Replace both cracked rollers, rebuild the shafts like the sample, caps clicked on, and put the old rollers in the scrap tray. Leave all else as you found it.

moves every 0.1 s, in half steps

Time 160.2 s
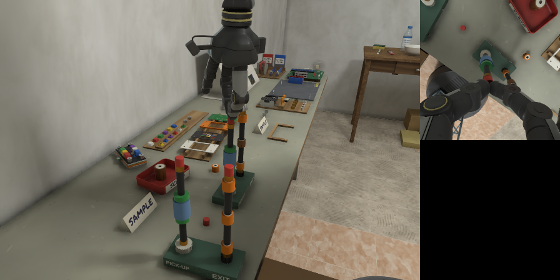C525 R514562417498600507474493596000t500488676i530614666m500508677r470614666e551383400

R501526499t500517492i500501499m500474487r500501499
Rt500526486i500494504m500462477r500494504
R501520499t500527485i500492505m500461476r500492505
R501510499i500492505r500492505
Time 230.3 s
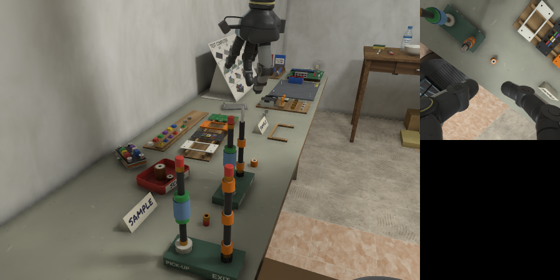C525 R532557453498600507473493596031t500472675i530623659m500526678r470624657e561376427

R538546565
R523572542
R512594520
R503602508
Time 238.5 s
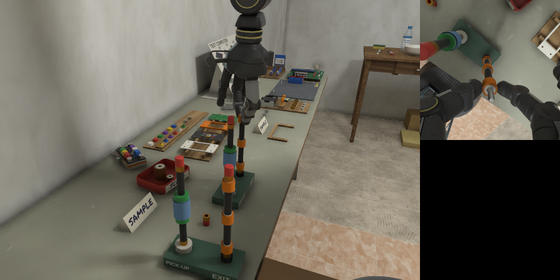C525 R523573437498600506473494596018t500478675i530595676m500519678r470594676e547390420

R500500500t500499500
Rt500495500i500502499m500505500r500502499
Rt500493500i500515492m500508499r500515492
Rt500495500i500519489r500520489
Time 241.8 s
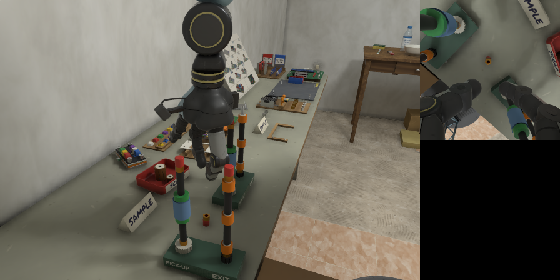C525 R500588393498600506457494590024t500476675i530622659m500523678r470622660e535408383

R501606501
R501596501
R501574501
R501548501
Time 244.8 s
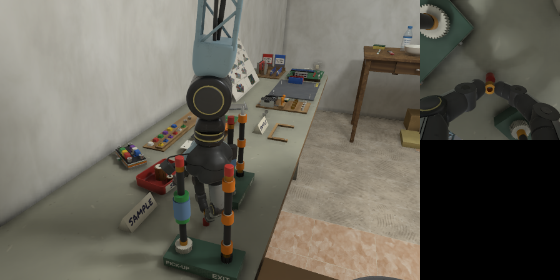C525 R500612394497600506457494590010t500482675i530617664m500515677r470617664e526431384

R500408500i500492506r500492506
R501394501i500494504r500494504
R501386501i500495503r500495503
R501386501e548400502
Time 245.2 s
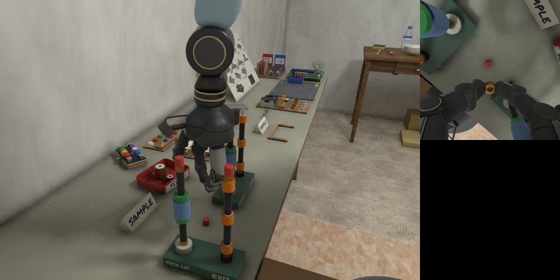C525 R500591394497600506457494590010t500482675i530608670m500515678r470608670e533413384

R501386504i500495503r500495503e552404506
R506388511i500494503r500494503
R513394524
R523400539500504500500i500495503r500495502
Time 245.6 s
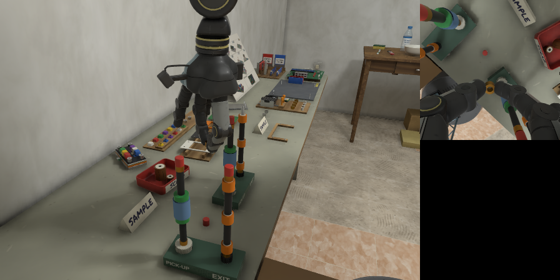C525 R502569397497600506457494590010t500482675i530602673m500515678r470602673e544393386

R533418560500508500500i500495503r500495502
R541436579500510497500i500495502r500494503
R548458591500512497500i500498501r500495502
R551474597501512499500i500499500
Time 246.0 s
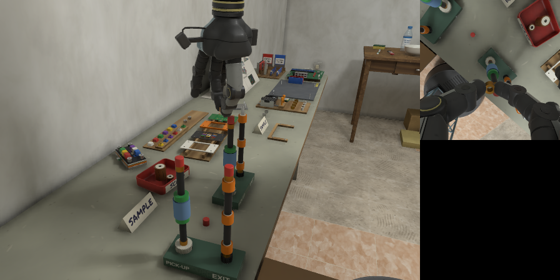C525 R510557413497600506464494593010t500482675i530598675m500515678r470595676e553381396

R554484600500512500500i500498501
R554488600500512500500
R548492591500510500500
R541498576501510499500
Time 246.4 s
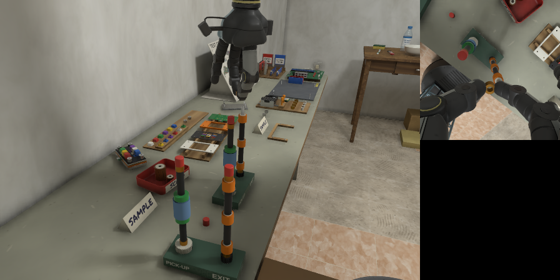C525 R521555432497600506471494596010t500482675i530596676m500515678r470595676e558376410

R526510548
R513522524
R503518508
R500508503
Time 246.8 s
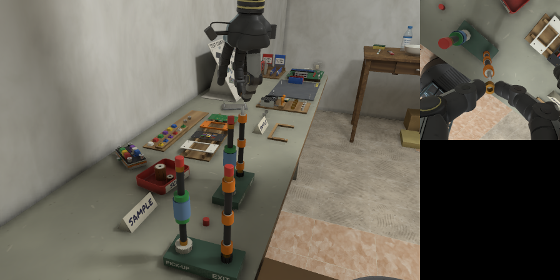C525 R523558437498600506473494596010t500482675i530596676m500515678r470595676e557378415

hold
hold
hold
R500514500501500501500
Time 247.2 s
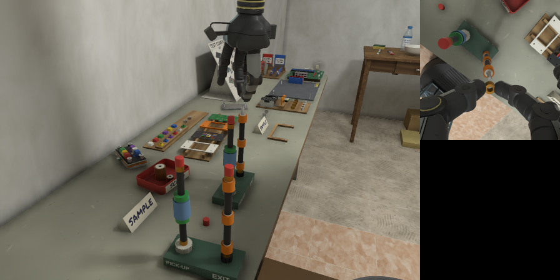C525 R523558437498600506473493596010t500482675i530596676m500515678r470595676e557378415

R501528499503500503500
R500534500
R499526501
R500518500
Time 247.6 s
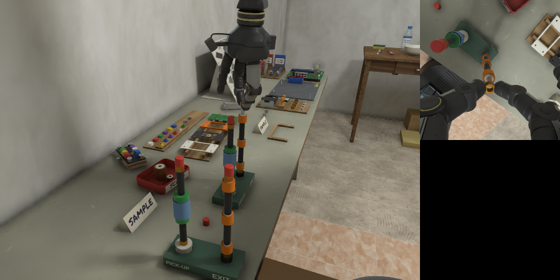C525 R523564437497600508473492596010t500482675i530596676m500515678r470595676e552383415

R500514500
R500520500
R501528499
R501526499
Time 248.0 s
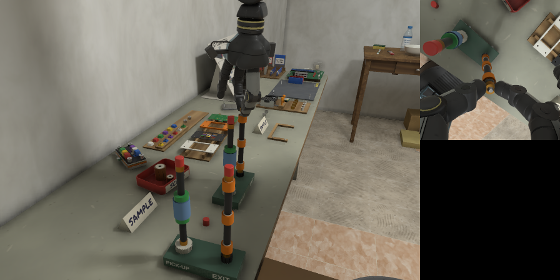C525 R523568437497600508473492596010t500483675i530596676m500515678r470595676e550386416

R501518499
R501510499
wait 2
Rt500506498m500489496
Rt500502500m500496499
Rt500499500m500501500
hold
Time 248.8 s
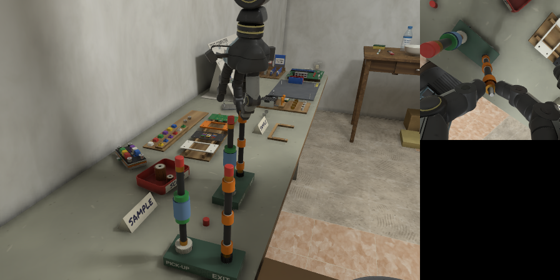C525 R523570437497600508473492596012t500482675i530596676m500517678r470595676e548388417

Rt500499500
Rt500498500m500500499
Rt500496500m500502500
Rt500493500i500510495m500506500r500510495
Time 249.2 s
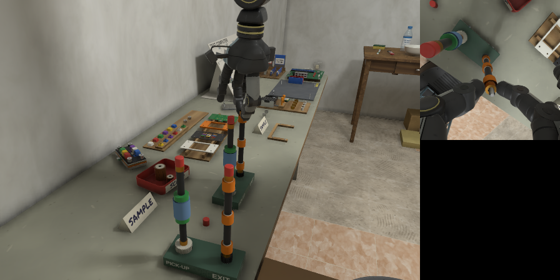C525 R523570436497600508473492596016t500480675i530596676m500519678r470595676e548388417

Ri500517490m500506500r500517491
Rt500497501i500521487m500504500r500517491
Rt500499501i500518487m500501500r500516489
Ri500513490r500514490
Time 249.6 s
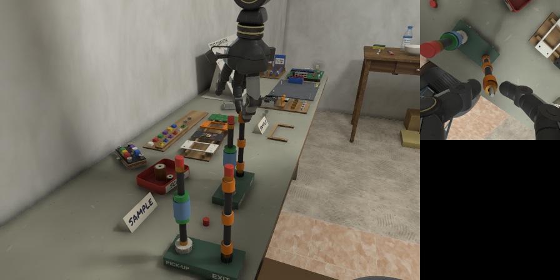C525 R523570436497600508473492596025t500475676i530618663m500524678r470615665e548388417

Ri500508493r500511491
Rr500507494
hold
Ri500502499r500505496
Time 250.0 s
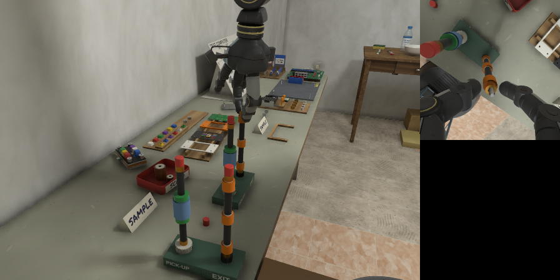C525 R523570436497600508473492596025t500475676i530624657m500523678r470620661e548388417

R500494500t500499500r500505496
R500482500
R501466501
R503452500
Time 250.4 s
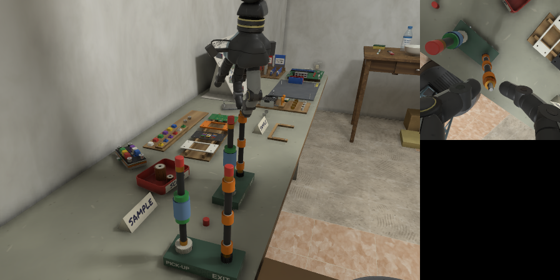C525 R523566437497600508473492596026t500475676i530625657m500523678r470624657e550385416

R497446492
R490452479499498499500
R477466458499494499500
R462482433499492499500
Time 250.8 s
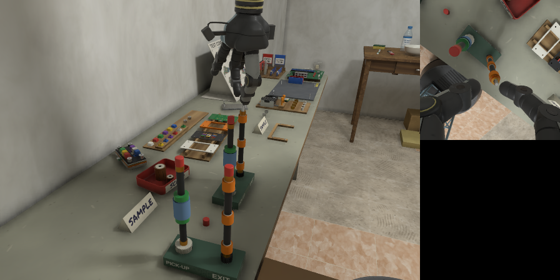C525 R520557431497600507471493595026t500474676i530625657m500523678r470625657e556378411

R451492413499490499500
R448496402497488497500
R448502402496488499500e487512451
R449510403496488499500e481520456
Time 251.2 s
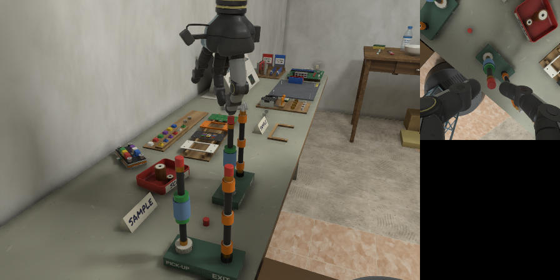C525 R510557411498600505464495593026t500474676i530625657m500523678r470625657e554380399

R451528410496488499500
R454550416496488499500
R464574434497492500500
R475592456
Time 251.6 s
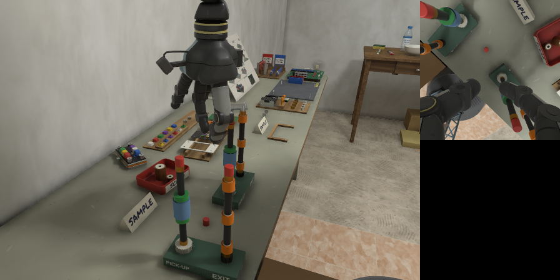C525 R501568396499600503457497590026t500474676i530625657m500523678r470625657e547389390

R487606476
R496612490499500501500
R499612499
R500610503
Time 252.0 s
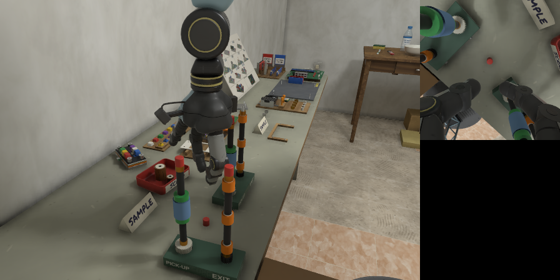C525 R500591394499600503457497590026t500474676i530625657m500523678r470625657e535407388

R501608501
R501604501
R500586500
R501562501
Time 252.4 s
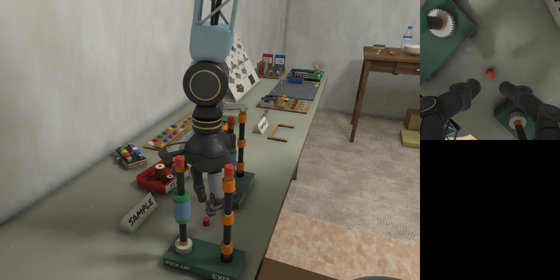C525 R500610394499600503457497590026t500474676i530625657m500523678r470625657e527426389

R501534501
hold
R500502500
hold
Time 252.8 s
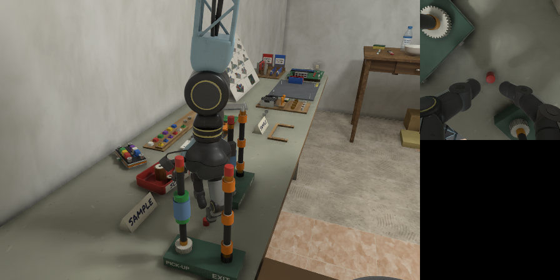C525 R500613394499600503457497590026t500474676i530625657m500523678r470625657e525430389

hold
R500510500
R499522501
R499532501
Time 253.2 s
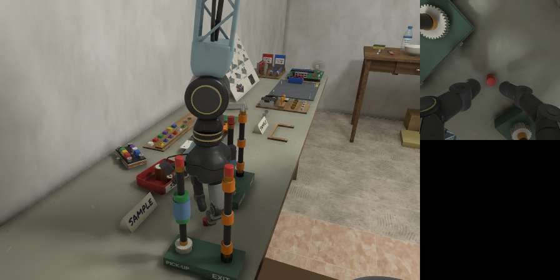C525 R500616394499600503457497590026t500474676i530625657m500523678r470625657e525432389

R499532501
R500526500
R501518501
R501510501
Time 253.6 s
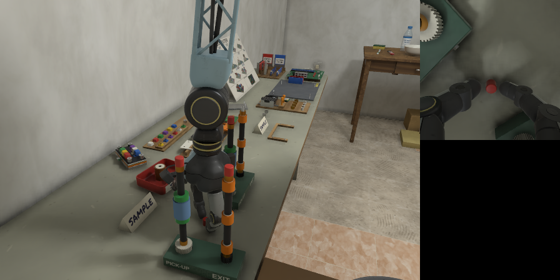C525 R500620394499600502457497590025t500475676i530625657m500523678r470625657e523437389

hold
hold
R499504504t500503500m500497500
Rt500504500m500496500
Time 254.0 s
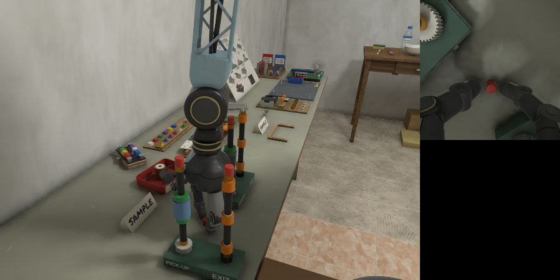C525 R500620394499600502457498590024t500475676i530625657m500522678r470625657e523437390

Rm500496500
Rt500505500m500496500
Rm500496500
Rt500505500m500496500
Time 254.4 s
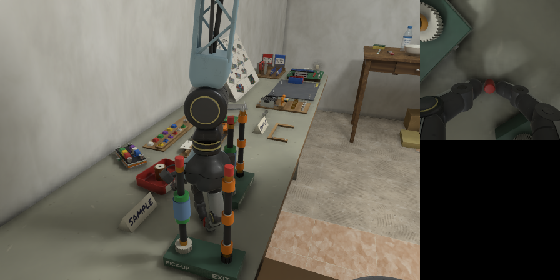C525 R500620394499600502457498590017t500477676i530625657m500517678r470625657e523437390

Rt500505500m500496500
Rt500505500m500496500
R500498503t500505500m500495500
R500486503t500504498i500498501m500495498r500499501
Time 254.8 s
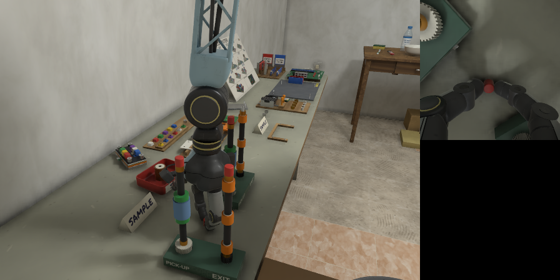C525 R500620394499600502457498590012t500480677i530625657m500515679r470625657e523437390

R500460500t500508497i500495504m500488495r500495504
R501430499t500511495i500493506m500482491r500493506
R503406500i500492506m500483492r500493506
R501392501t500512496i500492506m500482493r500492506
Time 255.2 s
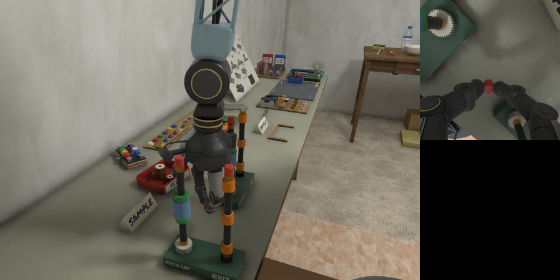C525 R500605394498600503457497590010t500481676i530616663m500514678r470618663e527425389

R500386500i500492506r500492506
R501384499i500492505r500492506
R503386503i500492505m500482492r500492505
R506386511i500492505r500492505
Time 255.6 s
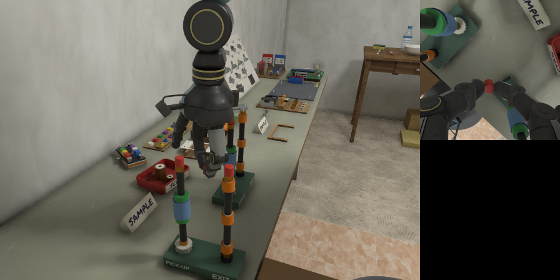C525 R500582394498600503457497590010t500481676i530607670m500514678r470608670e536405388

R515392528i500492505r500495503
R523398542501504499500i500492505r500495503e557414530
R533414560501508499500i500493504r500495502e553426540
R541430576501510499500
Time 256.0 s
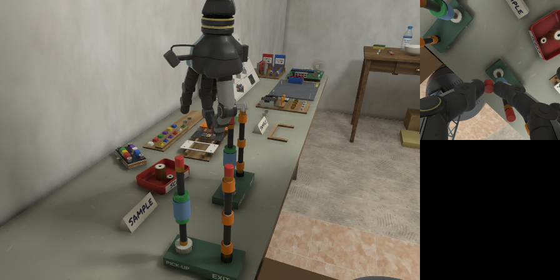C525 R505562404498600503460496592010t500481676i530598675m500514678r470601674e548387394

R548450588501510499500r500497501
R551464594503512500500r500495502
R554476600503512500500
R554480597503512500500
